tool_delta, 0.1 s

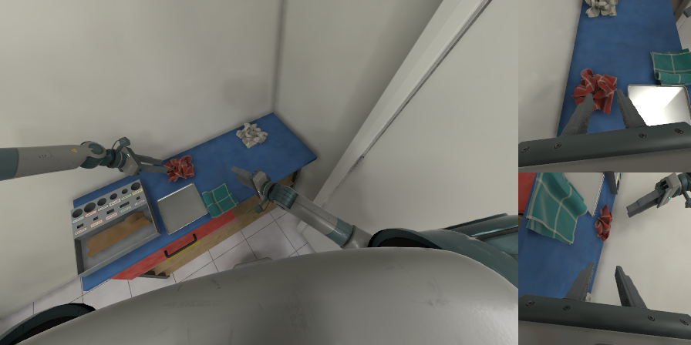R -96 680 415, -74 32 59, -25 -95 20, 46. L -438 689 460, 43 82 38, 68 -1 -74, 49. Base. Head -12 58. Camera 1608, 0 85 53, 100 0 0

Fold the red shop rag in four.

R500498490477496501500 L490500508498494503500 B500500500
